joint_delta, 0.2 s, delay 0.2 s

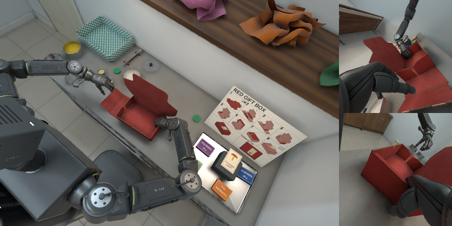R joints 64 45 -88 88 108 -53 -68, 477 -131 15, 0 1 -100, -10 99 1, 29, tips 13 20 104, 18 61 106, 3 62 106, -10 59 103, -23 61 92. L joints 47 79 -70 110 135 -33 -74, 441 236 108, 15 -34 -93, -39 84 -38, 34, tips 39 -15 105, 17 -62 107, 4 -62 103, -7 -45 96, -23 -33 76. Torso joints 685. Base. Camera 206 -308 967, 37 19 -91, 61 -79 8

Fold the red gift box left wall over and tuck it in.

R497495495492494501499499t500500500i500503500m500495500r500500500l500500500 L502499500499498499503546t473525498i501473497m500472503r497456506l500448510 B500500500
